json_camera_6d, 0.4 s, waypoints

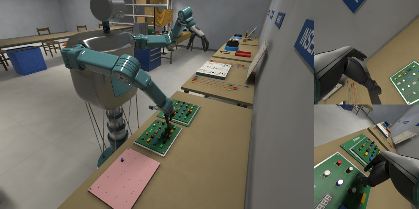R 79 104 1011, 1 83 56, 49 -49 72, 12, tips 15 28 124, 15 66 125, 6 43 74. L 258 -368 1031, -1 85 53, -88 -26 40, 96, tips 15 12 123, 21 -106 124, 4 -106 125. Base. Camera 682, 1 -85 -53
{"right": {"position": [0.079, 0.104, 1.011], "rotation": [-0.872, -0.268, 0.410, 0.490, -0.488, 0.722], "gripper": 0.012, "thumb": [0.015, 0.028, 0.124], "index": [0.015, 0.066, 0.125], "middle": [0.006, 0.043, 0.074]}, "left": {"position": [0.258, -0.368, 1.031], "rotation": [-0.479, 0.462, -0.746, -0.878, -0.260, 0.403], "gripper": 0.096, "thumb": [0.015, 0.012, 0.123], "index": [0.021, -0.106, 0.124], "middle": [0.004, -0.106, 0.125]}, "base": [0.000, 0.000, 0.000]}

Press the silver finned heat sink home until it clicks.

{"right": {"position": [0.079, 0.106, 1.012], "rotation": [-0.872, -0.267, 0.410, 0.490, -0.488, 0.722], "gripper": 0.003, "thumb": [0.015, 0.033, 0.124], "index": [0.016, 0.059, 0.126], "middle": [0.006, 0.043, 0.074]}, "left": {"position": [0.259, -0.368, 1.031], "rotation": [-0.480, 0.462, -0.746, -0.877, -0.263, 0.401], "gripper": 0.096, "thumb": [0.015, 0.012, 0.123], "index": [0.021, -0.106, 0.124], "middle": [0.004, -0.106, 0.125]}, "base": [0.000, -0.001, 0.000]}
